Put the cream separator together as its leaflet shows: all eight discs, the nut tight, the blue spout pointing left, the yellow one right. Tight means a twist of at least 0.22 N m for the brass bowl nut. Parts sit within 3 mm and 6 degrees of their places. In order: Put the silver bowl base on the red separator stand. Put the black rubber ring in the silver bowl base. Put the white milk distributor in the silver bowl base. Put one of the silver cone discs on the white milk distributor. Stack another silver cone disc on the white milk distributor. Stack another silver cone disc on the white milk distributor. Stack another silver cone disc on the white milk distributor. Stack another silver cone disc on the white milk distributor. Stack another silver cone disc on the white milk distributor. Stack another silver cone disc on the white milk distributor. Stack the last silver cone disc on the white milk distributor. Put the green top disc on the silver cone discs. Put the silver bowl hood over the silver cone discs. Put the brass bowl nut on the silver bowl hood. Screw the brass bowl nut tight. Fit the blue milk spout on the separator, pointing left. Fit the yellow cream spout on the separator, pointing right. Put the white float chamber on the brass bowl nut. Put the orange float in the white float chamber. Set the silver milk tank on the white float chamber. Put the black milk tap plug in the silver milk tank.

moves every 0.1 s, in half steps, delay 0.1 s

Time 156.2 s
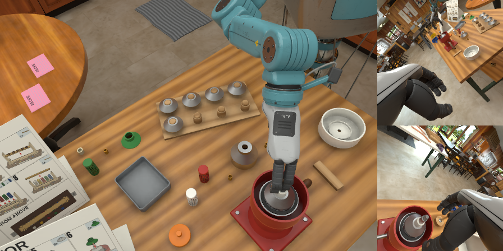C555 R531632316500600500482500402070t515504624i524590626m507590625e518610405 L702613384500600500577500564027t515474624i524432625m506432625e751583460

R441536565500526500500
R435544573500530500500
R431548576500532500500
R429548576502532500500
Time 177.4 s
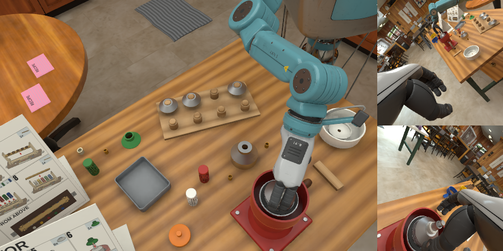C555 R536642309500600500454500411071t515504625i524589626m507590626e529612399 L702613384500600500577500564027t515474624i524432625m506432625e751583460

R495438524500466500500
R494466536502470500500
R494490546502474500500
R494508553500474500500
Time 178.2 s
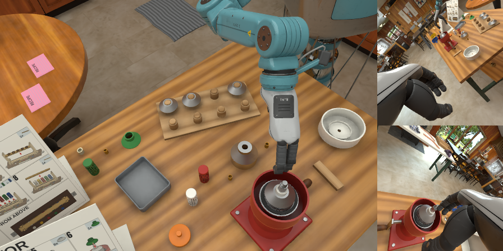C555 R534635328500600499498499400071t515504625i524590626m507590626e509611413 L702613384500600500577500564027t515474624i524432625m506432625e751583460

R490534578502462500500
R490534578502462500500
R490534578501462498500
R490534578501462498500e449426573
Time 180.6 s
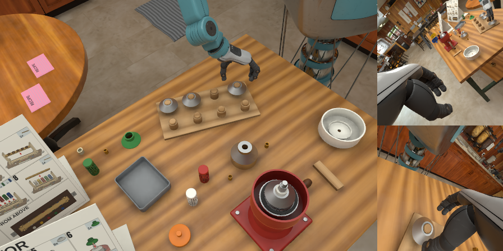C555 R524677418500600500600500498071t515504625i524590626m507590626e486575459 L702613384500600500577500564027t515474624i524432625m506432625e751583460

R500500500500500500500
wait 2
R500518502500500498500
R501540504
R501552504500500498500
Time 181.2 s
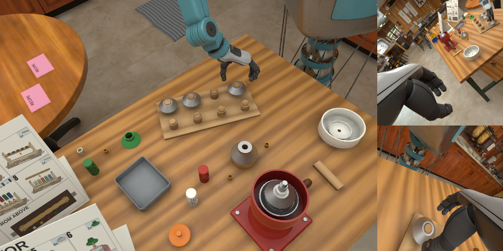C555 R524678418500600500600500498071t515504625i524590626m507590626e486576458 L702613384500600500577500564027t515474624i524432625m506432625e751583460

R501550504
R500538502
R500524502
R500510500500500500500
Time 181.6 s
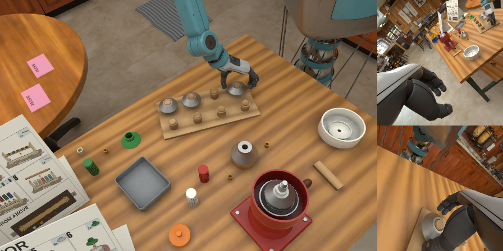C555 R524688419501600500600499498071t515504625i524590626m507590626e486583454 L702613384500600500577500564027t515474624i524432625m506432625e751583460

hold
hold
Rt500502500i500498500m500497500
Rt500504500i500496500m500495500
Rt500504500
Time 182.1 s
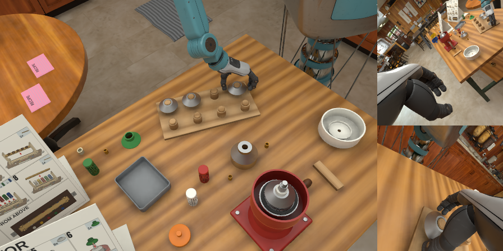C555 R524689419501600500600499498069t515505625i523589626m507588626e486583454 L702613384500600500577500564027t515474624i524432625m506432625e751583460

Rt500504500i500496500m500496500
Rt500501500i501500500m500499500
hold
Rt500501500i500501500m500499500
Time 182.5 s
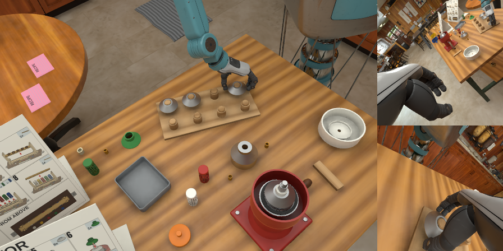C555 R524689419501600500600499498063t515508625i524586626m507585626e486583454 L702613384500600500577500564027t515474624i524432625m506432625e751583460

hold
Ri500499500
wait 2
Rt500502500m500498499
R500494500i500499500
R500478500
R500458498t500503500
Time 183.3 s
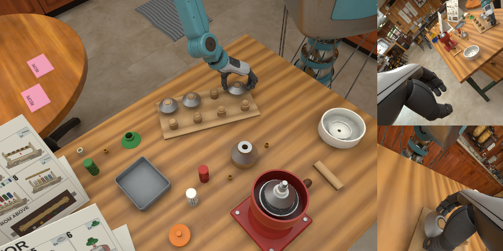C555 R524688419501600500600499498061t515508624i524585626m506584625e486583454 L702613384500600500577500564027t515474624i524432625m506432625e751583460

R502436491500502500500
R503422485500506500500m500498500
R503436479500508500500
R504458472501512498500
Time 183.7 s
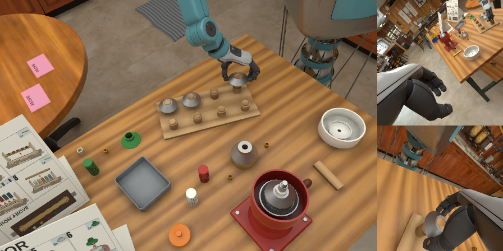C555 R524675417501600500600499496061t515509624i524584626m506584625e486575459 L702613384500600500577500564027t515474624i524432625m506432625e751583460

R505466450501520498500
R506460427500528500500
R510456409500532500500
R514456400500536500500
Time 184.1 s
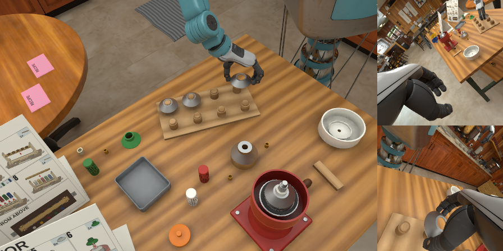C555 R525666405501600500598499480061t515509624i524584626m506584625e487573459 L702613384500600500577500564027t515474624i524432625m506432625e751583460

R513456396500538500500
R513456396500540500500
R513456396500540500500
R513456396500540500500
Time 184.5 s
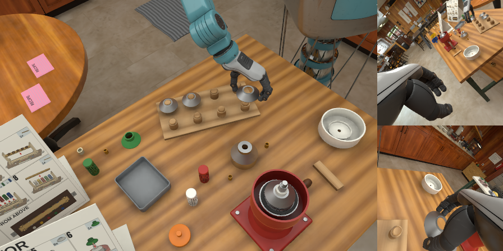C555 R528657383501600500589499454061t515509624i524584626m506584625e487577453 L702613384500600500577500564027t515474624i524432625m506432625e751583460

R513458398498540500500
R513458398498538500500
R513456396500538500500
R511456397500540500500
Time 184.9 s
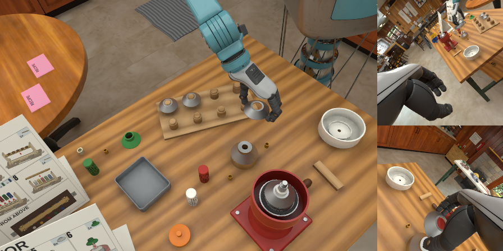C555 R530648361501600500573499431061t515509624i524584626m506584625e488588444 L702613384500600500577500564027t515474624i524432625m506432625e751583460

R513456396499540502500
R513456396499540502500
R513456396500540502500
R513458396500538502500
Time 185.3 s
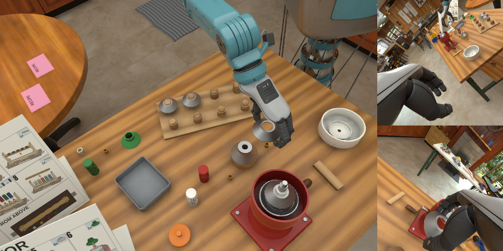C555 R532639340501600500549500413061t515509624i524584626m506584625e495602429 L702613384500600500577500564027t515474624i524432625m506432625e751583460

R514464400499536502500
R514472409499534502500
R510482430499526502500
R507490449499518502500
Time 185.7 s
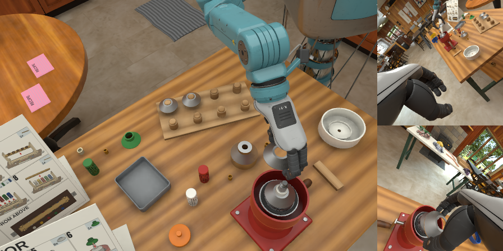C555 R535632320501600501526501403061t515509624i524584626m506584625e509604410 L702613384500600500577500564027t515474624i524432625m506432625e751583460

R504506456499516502500
R506520454499516502500
R505540468499512502500
R503550487
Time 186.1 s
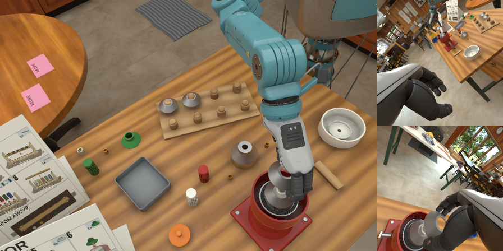C555 R536634310501600501514501401061t515509624i524584626m506584625e519603403 L702613384500600500577500564027t515474624i524432625m506432625e751583460

R500538500
R498514500
hold
hold
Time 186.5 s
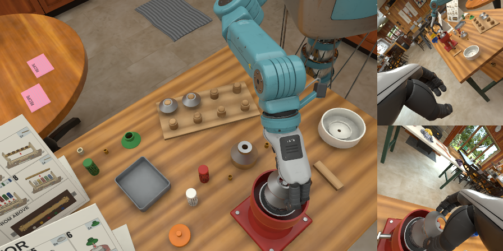C555 R536640309500600500513500401061t515509624i524584626m506584625e520606402 L702613384500600500577500564027t515474624i524432625m506432625e751583460

hold
R502502501
R502506501
R502516501
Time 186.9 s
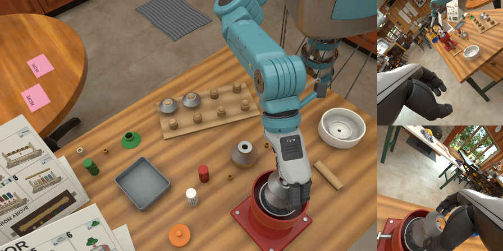C555 R536640309500600500513500401061t515509624i524584626m506584625e520606403 L702613384500600500577500564027t515474624i524432625m506432625e751583460

R500526500
R500534500
R500536500
R500528500
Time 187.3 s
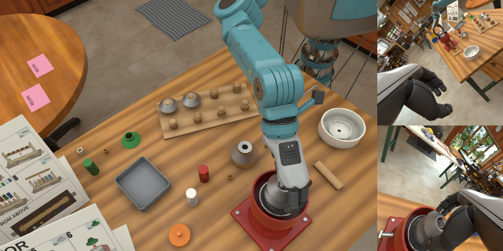C555 R536646309500600500513500401061t515509624i524584626m506584625e520608403 L702613384500600500577500564027t515474624i524432625m506432625e751583460

R500520500
R500514500
R500514500
R500514500
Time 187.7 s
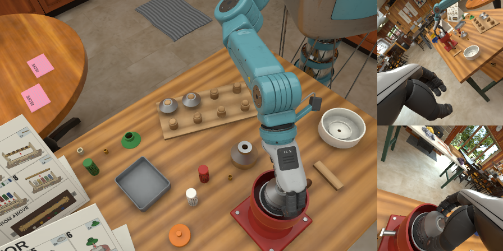C555 R536650309500600500513500401061t515509624i524584626m506584625e520610404 L702613384500600500577500564027t515474624i524432625m506432625e751583460

R500514500t499502500
R500508500t500499500m500501500
Rt500498500i500501500m500503500
Rt500497500i500502500m500504500
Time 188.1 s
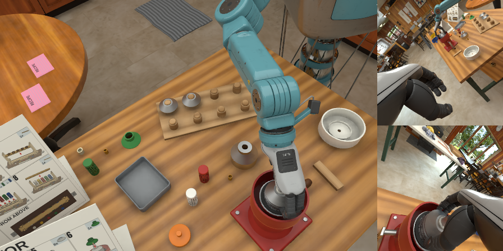C555 R536652309500600500513500401059t515510624i524584626m506583625e520611404 L702613384500600500577500564027t515474624i524432625m506432625e751583460

Rt500496500i500503500m500504500
Rt500496500i500503500m500504500
Ri500503500
hold
Rt500499500
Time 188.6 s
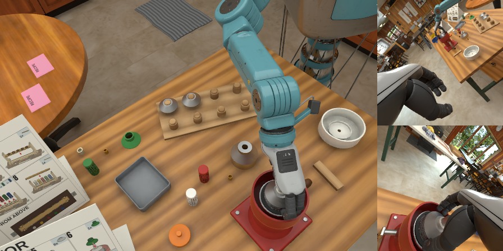C555 R536653310500600500513500401068t515505625i524589626m507589625e520611404 L702613384500600500577500564027t515474624i524432625m506432625e751583460

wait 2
R500470500500504500500t500499500i500501500m500501500
R500438500500508500500
R500412500500512500500
R497408505500514500500
